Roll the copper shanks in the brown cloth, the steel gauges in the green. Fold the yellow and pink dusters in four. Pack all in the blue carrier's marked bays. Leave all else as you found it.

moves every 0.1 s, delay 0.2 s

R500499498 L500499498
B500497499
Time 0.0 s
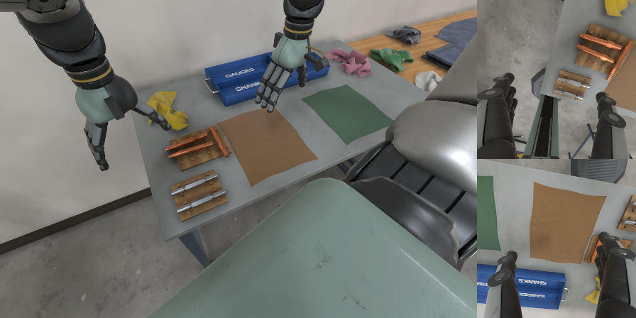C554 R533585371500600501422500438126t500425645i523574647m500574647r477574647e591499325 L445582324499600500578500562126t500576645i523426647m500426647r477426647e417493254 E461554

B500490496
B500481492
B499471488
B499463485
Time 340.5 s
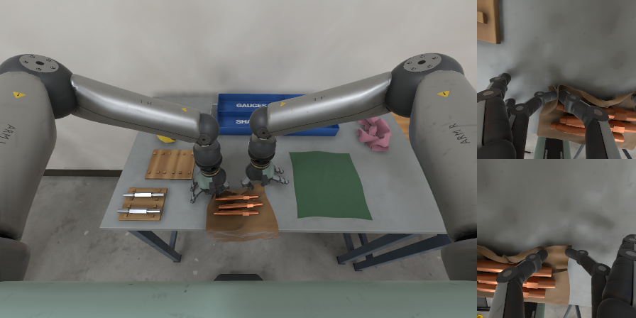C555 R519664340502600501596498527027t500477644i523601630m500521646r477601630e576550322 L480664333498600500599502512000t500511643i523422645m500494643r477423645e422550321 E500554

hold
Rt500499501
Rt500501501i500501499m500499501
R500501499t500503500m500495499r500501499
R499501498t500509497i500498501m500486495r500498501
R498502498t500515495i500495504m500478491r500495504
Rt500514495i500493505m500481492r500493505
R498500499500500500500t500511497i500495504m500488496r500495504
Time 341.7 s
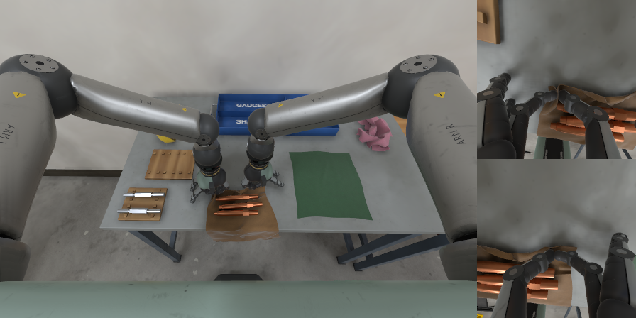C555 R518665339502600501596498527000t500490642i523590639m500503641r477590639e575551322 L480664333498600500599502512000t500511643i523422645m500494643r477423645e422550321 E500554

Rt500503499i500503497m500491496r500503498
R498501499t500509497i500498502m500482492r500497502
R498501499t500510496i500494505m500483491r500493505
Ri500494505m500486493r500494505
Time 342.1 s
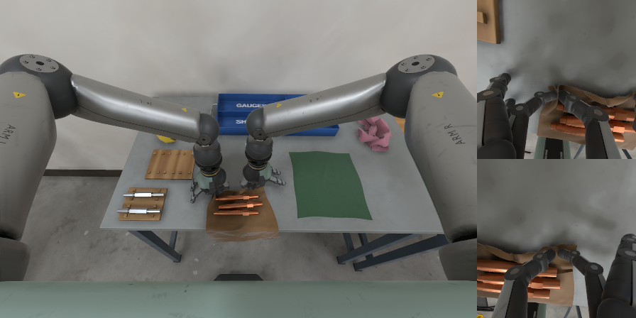C555 R517664339502600501596498527000t500490643i523600632m500507644r477600632e575551322 L480664333498600500599502512000t500511643i523422645m500494643r477423645e422550321 E500554

Rt500509497i500494505m500485493r500493505
R500501499t500497503i500507493m500503504r500508493
Rt500499503i500509492m500501503
R500501499t500500502m500499502
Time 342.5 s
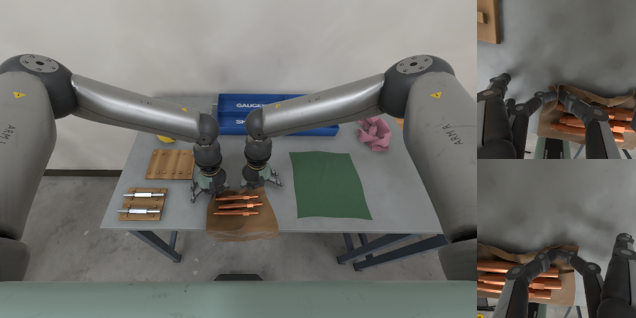C555 R517665339502600501596498527000t500492642i523593637m500504643r477593637e574551322 L480664333498600500599502512000t500511643i523422645m500494643r477423645e422550321 E500554

Rt500501502m500497501
R500500500t500502501m500496500 L500499499
Rt500503501m500495500
Rt500505500
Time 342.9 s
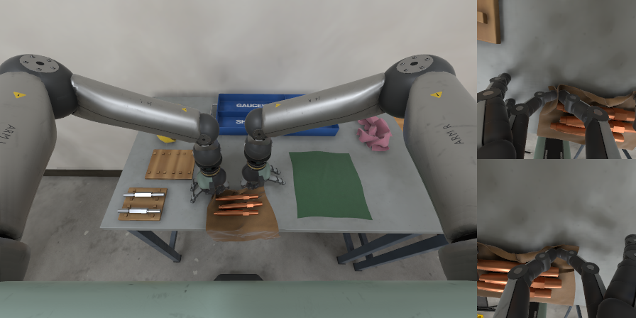C555 R517664339502600501596498527000t500492644i523602630m500506646r477602629e574551322 L480664333498600500599502512000t500511643i523422645m500494643r477423645e422550321 E500554

Rt500505500 L500500499t500488495
Rt500503498m500494497
R501502499t500509495i500497503m500484492r500498502 Lm500515493
Rt500515492i500495504m500476487r500495504
R500502499t500517492i500494505m500474486r500494505
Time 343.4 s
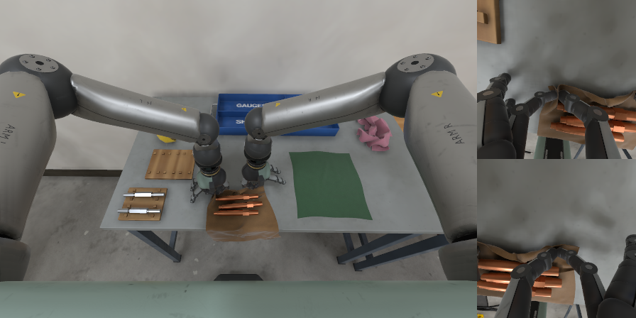C555 R516664339502600501596498527000t500493646i523602629m500506648r477602629e574551322 L480664333498600500599502512000t500511644i523422645m500494643r477423645e422550321 E500554

Ri500494505r500494505
Rt500516492i500494505r500494505
Ri500493505r500493505
Ri500493504r500493504
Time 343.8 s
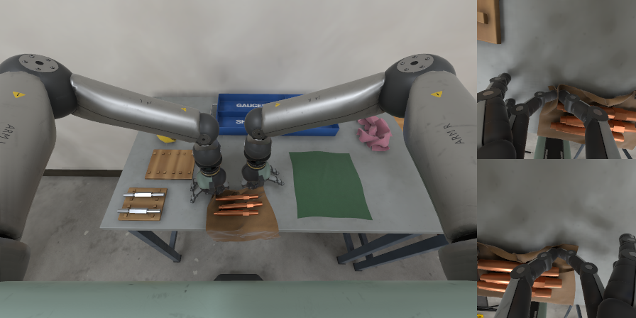C555 R516664339502600501596498527000t500494645i523596635m500505647r477596634e574551322 L480664333498600499599502512000t500511644i523422645m500494643r477423645e422550321 E500554

Ri500493504r500493504
Ri500493504r500493504
R500501499i500493504r500493504
R501499499500500502500i500493504r500494503
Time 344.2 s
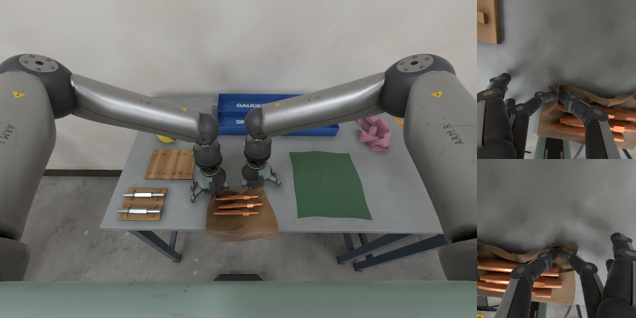C555 R516664339502600501596498527000t500494645i523587640m500505647r477588640e574551322 L480664333498600499599502512000t500511644i523422645m500494643r477423645e422550321 E500554

R501496499499500504500i500494503r500494503
R501494499499500504500i500495502r500495503
R500494499499500503500t500515492i500498501m500475486r500497502
R500496499499500502500t500510495i500506497m500482490r500505497
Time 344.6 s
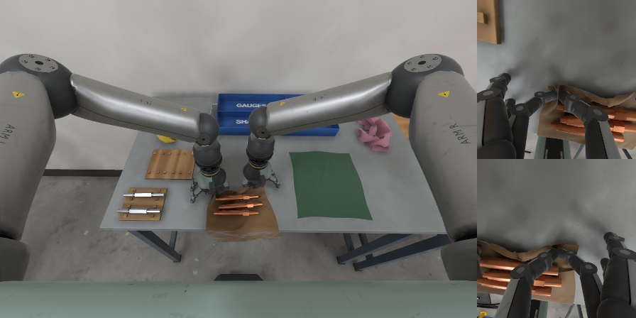C555 R517663339498600500596502527000t500494645i523580644m500505648r477580643e576550322 L480664332498600499599502512000t500511644i523422645m500494643r477423645e422550321 E500554

Rt500501498i500516491m500496496r500514492
Rt500495500i500518489m500504499r500518489
Ri500516489m500504499r500514491
Ri500511491m500503500r500511492
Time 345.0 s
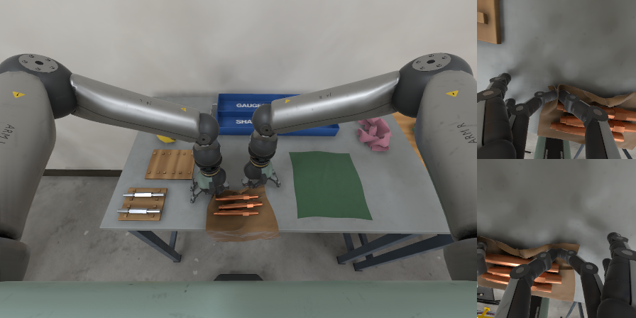C555 R516662339496600499596504527000t500493645i523588640m500506647r477587640e579550321 L480664332498600499599502512000t500511644i523422645m500494643r477423645e422550321 E500554

Rt500498500r500507494
Rr500505496
Rt500498500m500502500
R501500499t500497500m500503500
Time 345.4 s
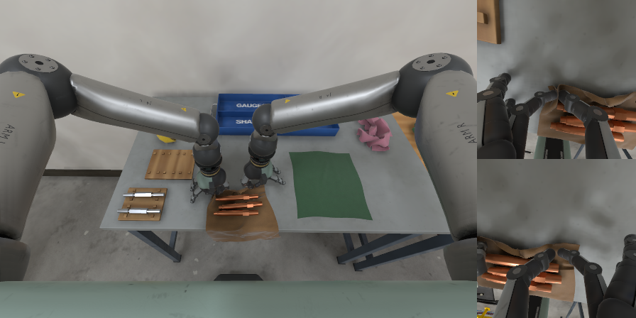C555 R517662339496600499596504527003t500489645i523601630m500509647r477601631e579550321 L480664332498600499599502512000t500511644i523422645m500494643r477423645e422550321 E500554

R502500500t500498500m500502500
R502499500t500497500m500503500
R502499500t500498500m500502500
R503500499t500496500m500504500
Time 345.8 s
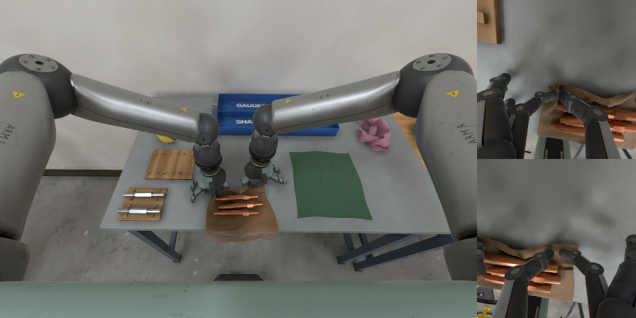C555 R517662339496600499596504527007t500487645i523602629m500512647r477603629e579550321 L480664332498600499599502512000t500511644i523422645m500494643r477423645e422550321 E500554

R503500499t500498500m500502500
R502500500t500495500m500504500
R502499500t500498500m500502500
R502499499t500495500m500504500
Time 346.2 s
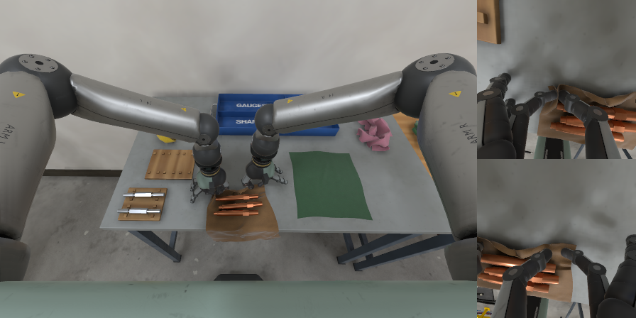C555 R518662339496600499596504527013t500484645i523602629m500515647r477603629e580550321 L480664332498600499599502512000t500511644i523422645m500494643r477423645e422550321 E500554

R502500499t500499500m500502500
Rt500496500m500504500
Rt500496500m500504500
hold
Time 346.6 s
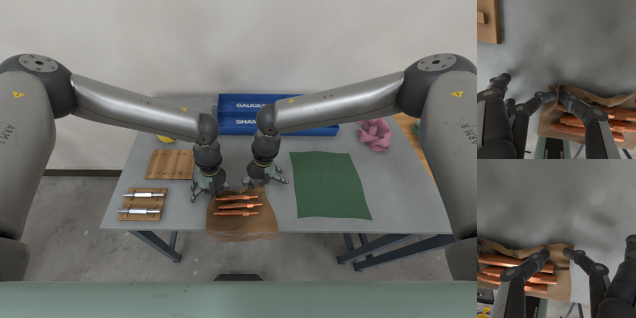C555 R519662339496600499596504527020t500480645i523602629m500518647r477603629e581550321 L480664332498600499599502512000t500511644i523422645m500494643r477423645e422550321 E500554

hold
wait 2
R501500499
hold
R500500499
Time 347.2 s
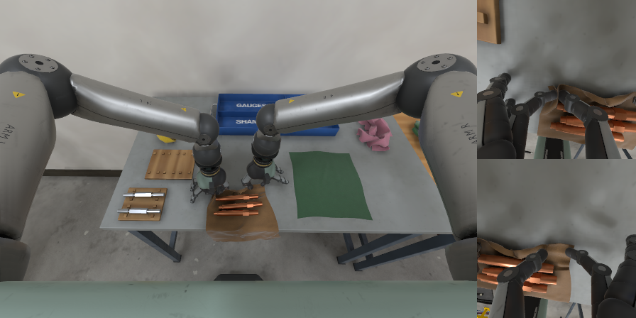C555 R519662339496600499596504527028t500476645i523602629m500522647r477603629e581550321 L480664332498600499599502512000t500511644i523422645m500494643r477423645e422550321 E500554

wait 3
R500500499
R500502499
R500503500
R500504500
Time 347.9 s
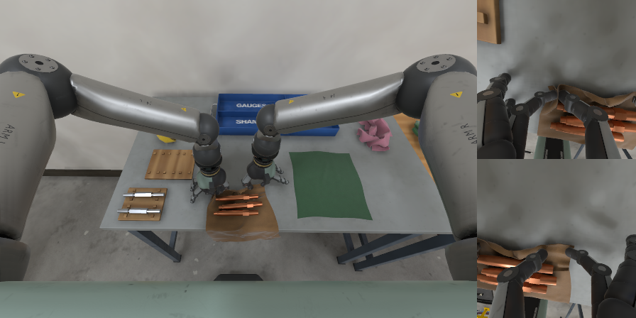C555 R519663339496600499596504527028t500476645i523602629m500522647r477603629e581550321 L480664332498600499599502512000t500511644i523422645m500494643r477423645e422550321 E500554

R500503499
R500503498
hold
Rm500501501
hold
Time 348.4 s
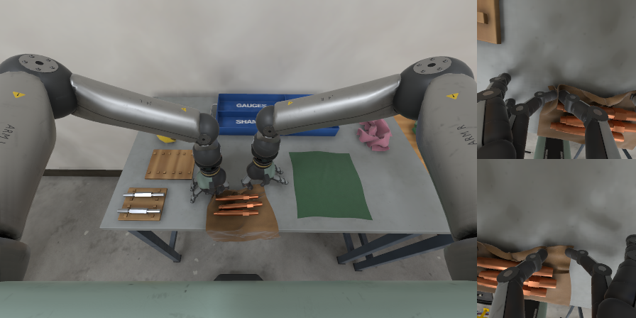C555 R519664340496600499596504527027t500476645i523602629m500521646r477603629e580551321 L480664333498600500599502512000t500511644i523422645m500494643r477423645e422550321 E500554

hold
R499502498t500501500
R498502498t500506498i500499501m500493498r500499501
R497502498t500512496i500497503m500485495r500495504
R498502498t500515494i500494505m500479492r500492507
R499501498t500513496i500494505
R498500498t500510497i500494505m500489496r500494505
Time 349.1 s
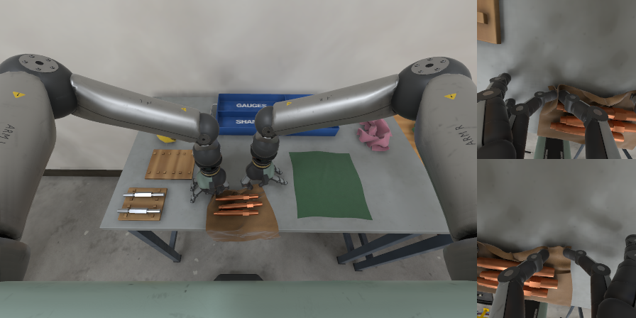C555 R518664339496600499596504527016t500481644i523601630m500515644r477601630e579551321 L480664333498600499599502512000t500511644i523422645m500494643r477423645e422550321 E500554

Rt500507499i500494505m500494499r500493505
R498499499t500507498i500493505m500493498
R498499498t500507498i500493504m500492497r500496503
R497499498t500508497i500493504m500490496r500496502
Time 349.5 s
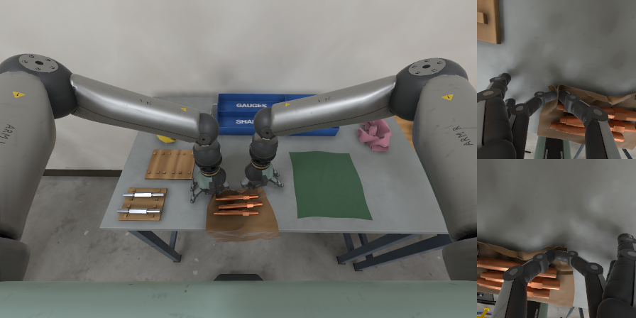C555 R517665339496600499596504527000t500490641i523594636m500504640r477593637e579552321 L480664332498600499599502512000t500511644i523422645m500494643r477423645e422550321 E500554

Ri500493504
R498500498t500509497i500493504r500498501
Ri500493504r500496502
Rm500489496r500495503
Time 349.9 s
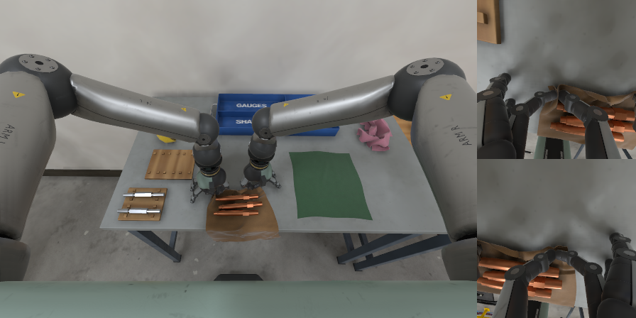C555 R516665339496600499596504527000t500491642i523586641m500504641r477587641e578552321 L480664332498600499599502512000t500511644i523422645m500494643r477423645e422550321 E500554

R499500499i500496502m500488495
Rt500509496r500497502
Rt500510496m500487494
Rr500499500
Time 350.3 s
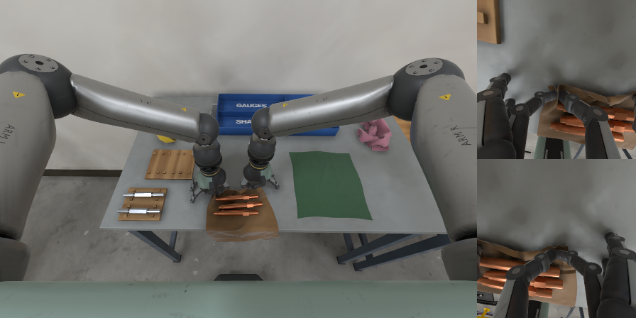C555 R516665338496600499596504527000t500492642i523581644m500504642r477583643e578552321 L480664333498600499599502512000t500511644i523422645m500494643r477423645e422550321 E500554

Rr500500499
Ri500497501
Rr500497501
Rr500496502
hold
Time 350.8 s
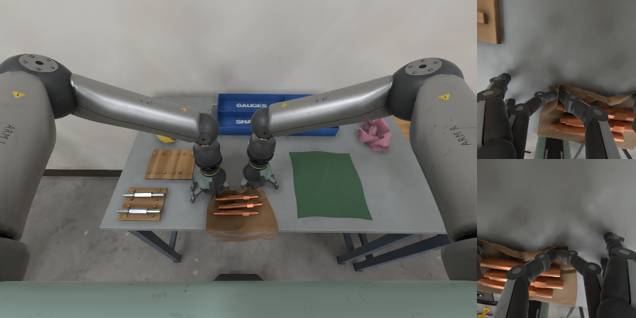C555 R516664338496600499596504527000t500492643i523579644m500504643r477580644e578552322 L480664333498600499599502512000t500511644i523422645m500494643r477423645e422550321 E500554

hold
hold
hold
R500500499500501501500
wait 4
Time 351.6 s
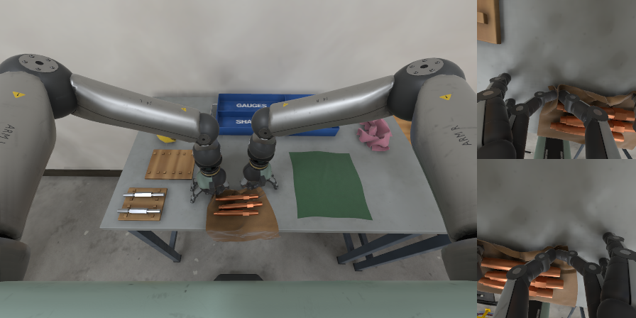C555 R516664339496600499596505526000t500492643i523579644m500504643r477579645e578552321 L480664333498600499599502512000t500511644i523422645m500494643r477423645e422550321 E500554

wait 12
Rm500486494
hold
Rt500511495
Rm500486493
R500501499500500500500
R500499499
R501497499500500499500
R502494500500500498500
R502492500501500498500
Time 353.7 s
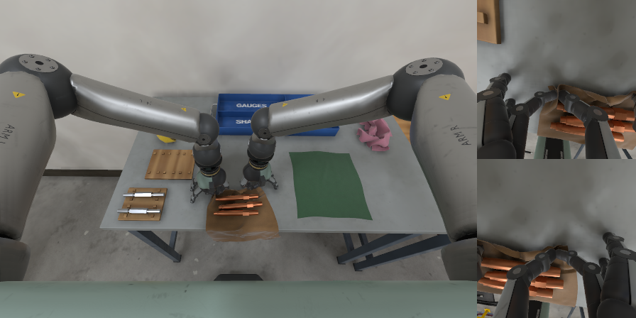C555 R516664338496600499596504527000t500492643i523579644m500504643r477579645e578552321 L480664333498600499599502512000t500511644i523422645m500494643r477423645e422550321 E500554

R501493500501500498500
R501494500
Rt500497502i500519489m500505504r500519489
Rt500501502i500525484m500502504r500525484
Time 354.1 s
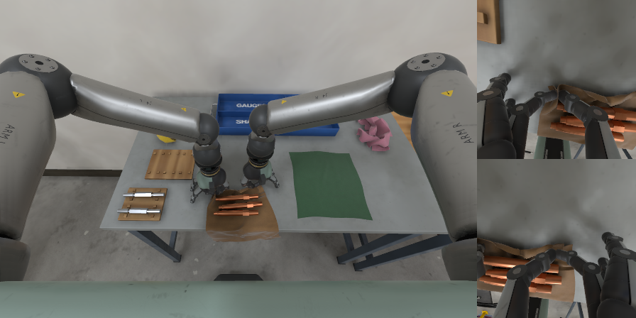C555 R517662339499600500596501527000t500492643i523578645m500504643r477578645e577550322 L480664332498600499599502512000t500511644i523422645m500494643r477423645e422550321 E500554

Rt500502501i500521486m500500502
Rt500502500m500500501r500508493 L500499499
Rt500497500m500504500r500503497
hold
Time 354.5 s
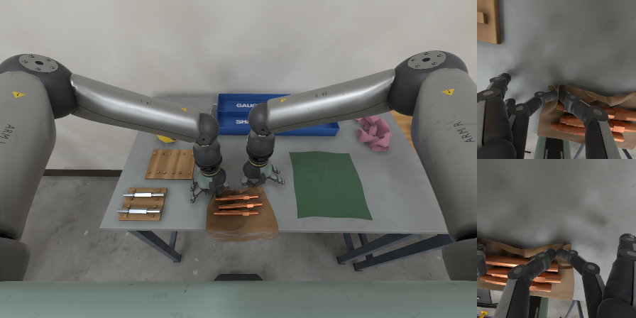C555 R517661339499600500596501527000t500491645i523600632m500507647r477599632e577549322 L480664332498600499599502512000t500511644i523422645m500494643r477423645e422550321 E500554

hold
hold
hold
R500499499m500499500
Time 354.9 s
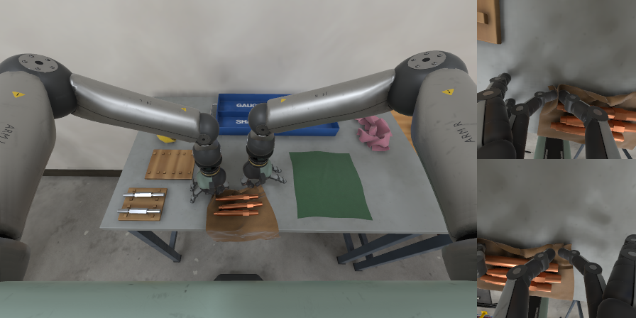C555 R517661339499600500596501527004t500488645i523602629m500511647r477602629e577549322 L480663332498600499599502512000t500511644i523422645m500494643r477423645e422550321 E500554

Rt500497500m500503500
R499499499t500499500m500500499
Rt500497500m500503500
R499499498m500501500
Rt500497500m500503500
R499500498t500497500m500503500
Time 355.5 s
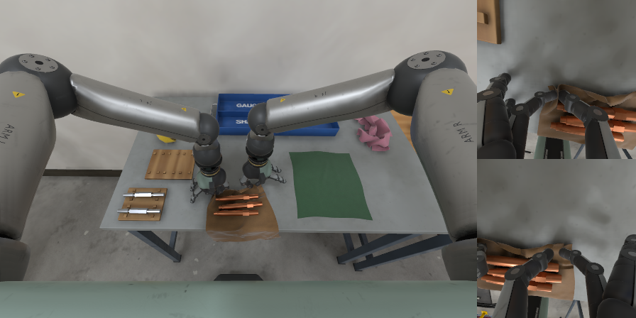C555 R516661339499600500596501526008t500486645i523602629m500512647r477602629e576549322 L480663332498600499599502512000t500511644i523422645m500494643r477423645e422550321 E500554

Rm500503500
R498499499500500501500t500498500
Rt500497500m500503500
R499499498
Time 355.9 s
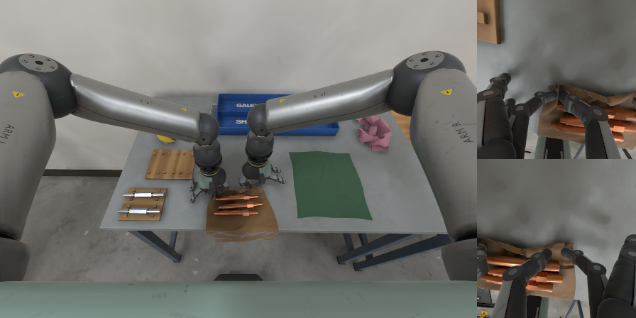C555 R516661339499600500596501527014t500483645i523602629m500515647r477602629e576549322 L480663332498600499599502512000t500511644i523422645m500494643r477423645e422550321 E500554

Rt500497500m500503500
R499499498
Rt500497500m500503500
Rt500494500m500506500
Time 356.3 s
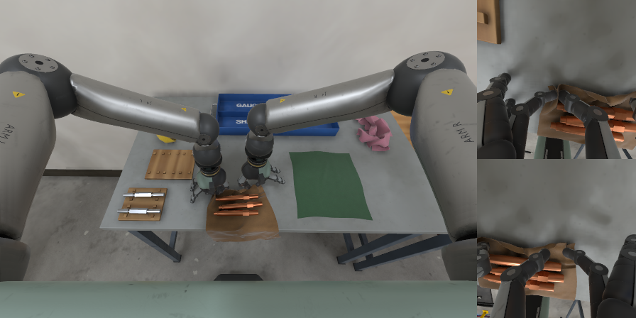C555 R515661338498600500596502527020t500480645i523602629m500518647r477602629e576549322 L480663332498600499599502512000t500511644i523422645m500494643r477423645e422550321 E500554

Rt500492500m500508500
Rt500491500m500509500
Rm500506500
hold
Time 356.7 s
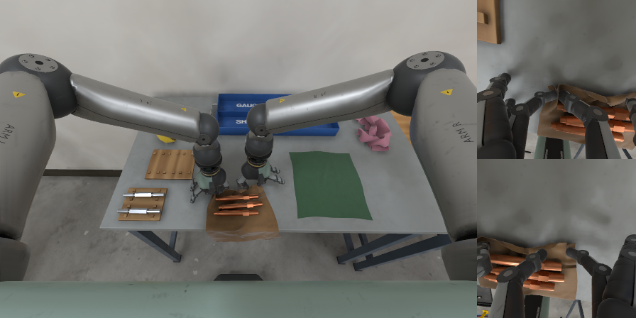C555 R515661338498600500596502527032t500474645i523602629m500524647r477602629e576549322 L480664332498600499599502512000t500511644i523422645m500494643r477423645e422550321 E500554

hold
hold
R500501499
R500503499
hold
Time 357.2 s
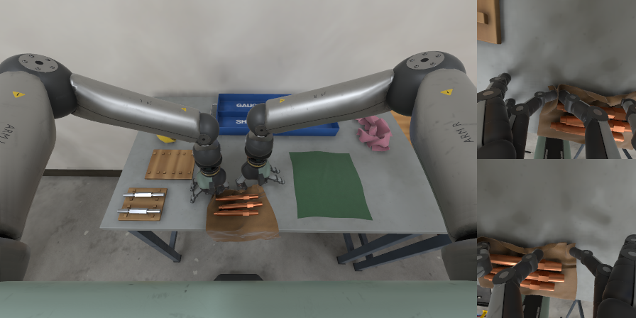C555 R515661338498600500596502527042t500469645i523602629m500529647r477602629e576549322 L480664332498600499599502512000t500511644i523422645m500494643r477423645e422550321 E500554

hold
R500500499
R500501499
R500503499500499500500
R500504499
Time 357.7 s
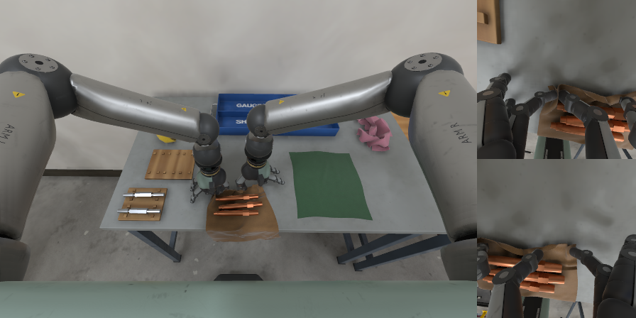C555 R515662338498600500596502527042t500469645i523602629m500529647r477602629e576550322 L480664332498600499599502512000t500511644i523422645m500494643r477423645e422550321 E500554

R500505499
R500504499
R500503499
hold
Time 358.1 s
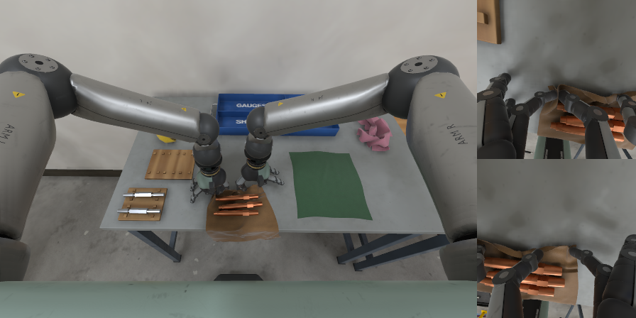C555 R515664338498600499596502527042t500469645i523602629m500529647r477602629e575551322 L480664332498600499599502512000t500511644i523422645m500494643r477423645e422550321 E500554

hold
R500503498t500501499
R499503498t500506499i500499501m500492499r500499501
Rt500512497i500496503m500483496r500495504
Rt500516496i500493506m500478493r500494505
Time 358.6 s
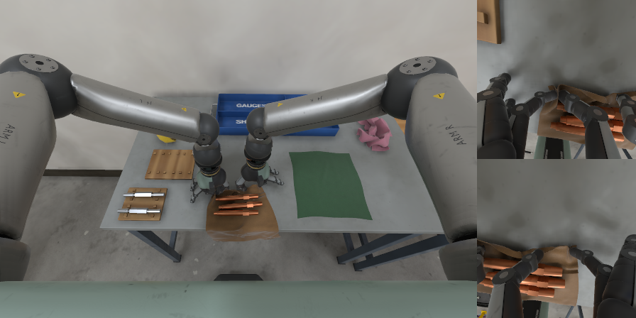C555 R515664339498600500596502527042t500470645i523602629m500529646r477602629e575552322 L480664333498600499599502512000t500511644i523422645m500494643r477423645e422550321 E500554

R500502499t500515496i500494505m500481494r500494505
Rt500513497i500494505m500487496r500494505
Rt500509498i500494505r500493505
R500500498t500507499i500494504m500496500r500493505
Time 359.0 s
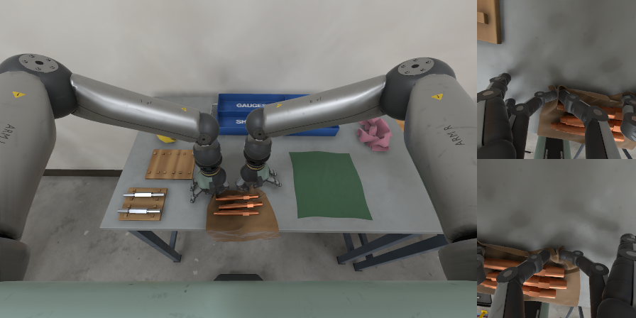C555 R514665338498600499596502527009t500483642i523597634m500509640r477597634e575552322 L480663332498600499599502512000t500511644i523422645m500494643r477423645e422550321 E500554

Rt500504500m500498501r500493504
Rt500505499i500497502m500496500r500493504
R500501499t500506499i500495503m500494499r500493504
Rt500508498m500492497r500493504
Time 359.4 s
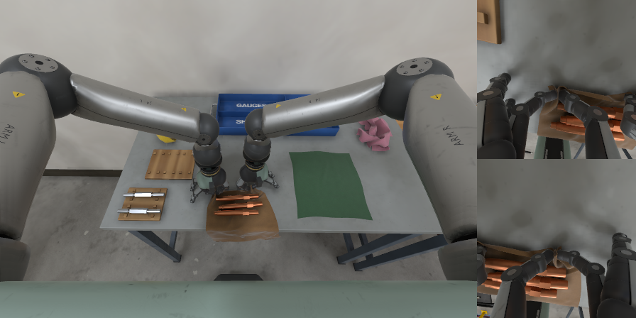C555 R514665338498600500596502527002t500487642i523590639m500507642r477589639e575552322 L480663332498600499599502512000t500511644i523422645m500494643r477423645e422550321 E500554

R500501498t500509498m500489496r500494503
Rt500510497i500497501m500488495
R500501498m500487495
Rt500510496i500497501r500498501
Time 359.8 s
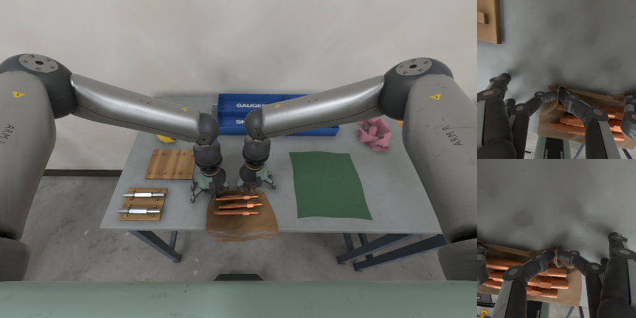C555 R513664338498600500596502527001t500489642i523585642m500507643r477581644e574552322 L480664333498600499599502512000t500511644i523422645m500494643r477423645e422550321 E500554

R500502498i500496502m500486494
R499502498t500511496i500495502
hold
hold
hold
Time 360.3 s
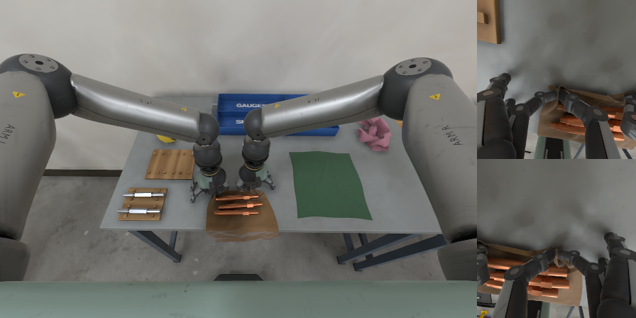C555 R513664338498600500596502527001t500489643i523580644m500507643r477578645e574552322 L480664333498600499599502512000t500511644i523422645m500494643r477423645e422550321 E500554

Rm500485493
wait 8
Le503497500
Le511484502
Le517476502
Le520473501
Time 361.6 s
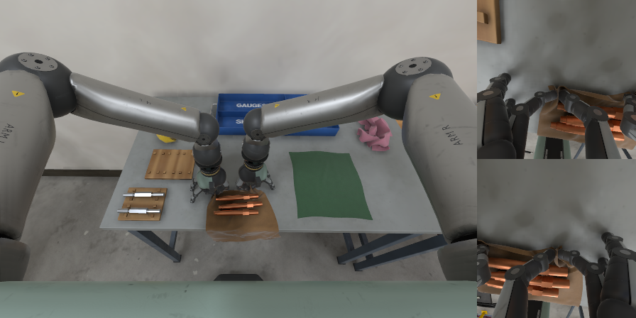C555 R513663338498600500596502527000t500490643i523577645m500508643r477578645e574551322 L480662333498600500599502512000t500511644i523422645m500494643r477423645e423548321 E500554

Le523475500
Le525474499
Le527476498
Re494496501 L500499500e521483498
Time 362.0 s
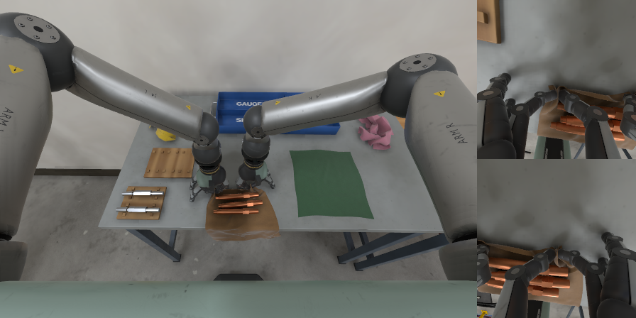C555 R513662338498600500596502527001t500490643i523578645m500508643r477578645e574551322 L480661332498600499599502512000t500511644i523422645m500494643r477423645e431535322 E500554

R501502499500501500500e487484502 Le510493499
Re483476501
Re479475500
R501502499500500499500e476475499
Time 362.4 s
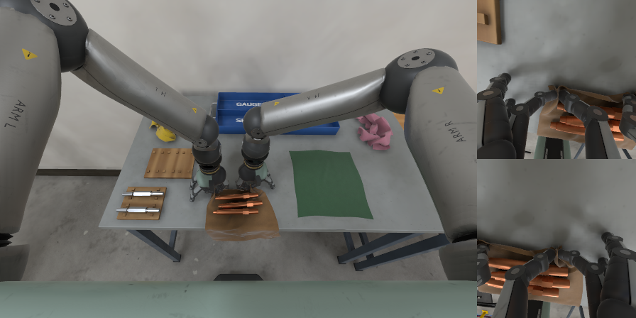C555 R512662338498600500596502527001t500490643i523578645m500508643r477578645e572547323 L480662333498600499599502512000t500511644i523422645m500494643r477423645e439528321 E500554

Re475478499
Re476481498
R503499502500503497500e472481496 L500498503500502501500
R505494506501507493500 L500495510500504503500e504502500
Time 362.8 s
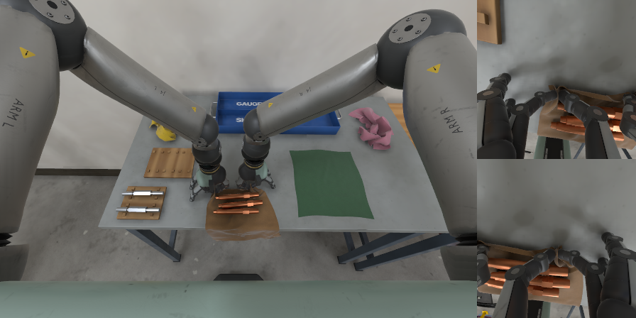C555 R513662338498600500596502527001t500490643i523578645m500508643r477578645e563536322 L480661333498600499599502512000t500511644i523422645m500494643r477423645e440528321 E500554

R506493509502509493500e482493497 L501493516500504503500
R505495511501510496500t500511495 L502496516500504502500
R504497513501509499500 L502498516501504501500
R504499513500508499500 L502499517501504501500
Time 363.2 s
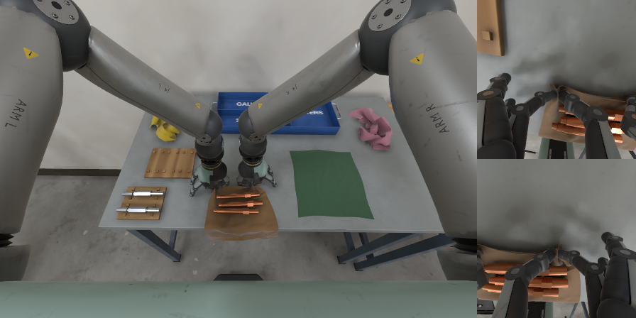C555 R514660340505600500598495519001t500489643i523578645m500508644r477578645e554529320 L480660337495600499600505508000t500511644i523422645m500494644r477423645e441528320 E500554

R504499515500508499500 L502499517500503501500
R503499516501507499500 L501499517500503501500
R502499516501505500500 L501500517
R502499515500504500500 L501500517500502500500
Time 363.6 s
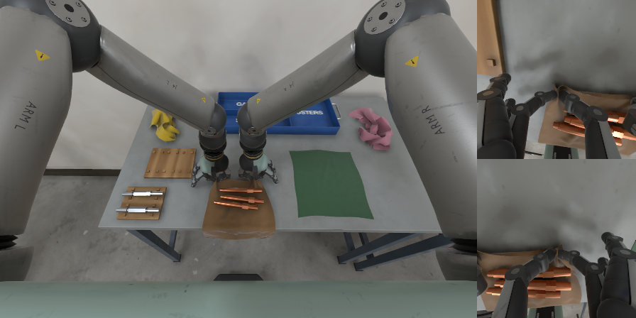C555 R516660346507600500600493506001t500489643i523578645m500508644r477578645e554531321 L481659344494600500600506502000t500511644i523422645m500494644r477423645e444529321 E500554

R503499515500503500500 L501499517
R503499516 L502499518
R502499518 L501499513e502509502
R502499519
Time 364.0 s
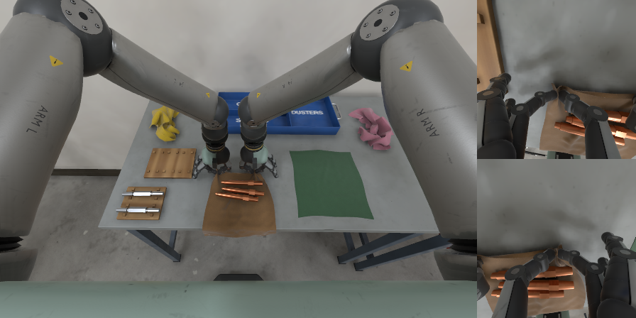C555 R517660353507600499600493499001t500489643i523578645m500508644r477578645e554533321 L482659352493600500600507499000t500511644i523422645m500494644r477423645e447530321 E500554

R501499513
R501499505
R501499501m500484493 L500499499
hold
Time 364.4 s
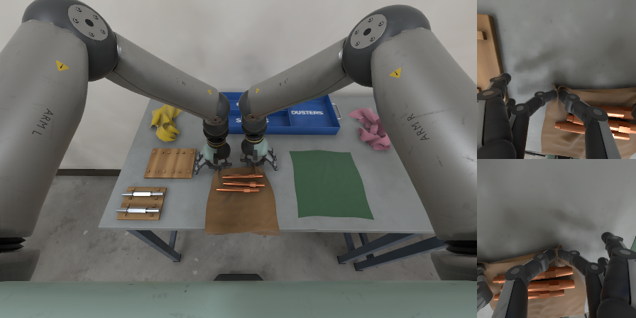C555 R517660361507600499600493499001t500489643i523578645m500508644r477578645e552535321 L482660355493600500600507499000t500511644i523422645m500494644r477423645e447532321 E500554

hold
Rt500512495
B503500500
Rm500484492 B511500500
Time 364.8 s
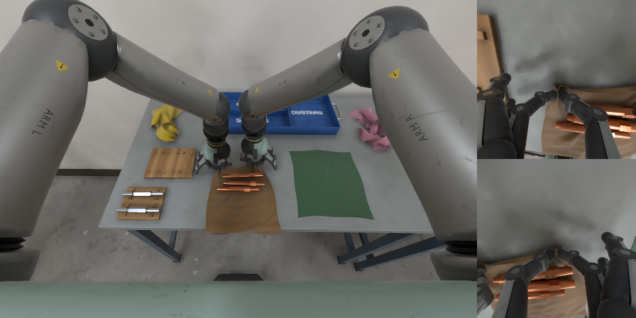C555 R517660361507600499600493499001t500489644i523578645m500507644r477578645e552535321 L482660356493600500600507499000t500511644i523422645m500494644r477423645e447532321 E500554

Rt500513494 B522500500
B530500501
B531500501
B524500500
